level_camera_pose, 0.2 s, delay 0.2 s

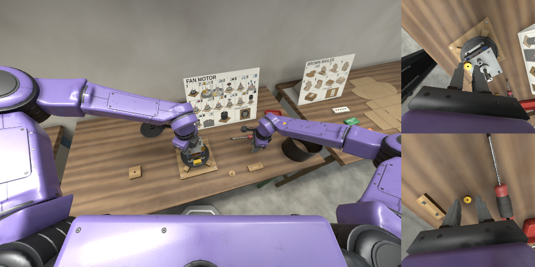R 288 676 346, 1 100 0, 13 0 99, 36. L -53 526 259, 0 100 0, 48 0 87, 23. Base. Head 0 57. Camera 713, 0 84 54, 100 0 0
R572669337501600500513500599036 L487632315500600500548500587023 B500500500 E500500

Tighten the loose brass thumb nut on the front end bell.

L487636315501600500486500599023 E500499
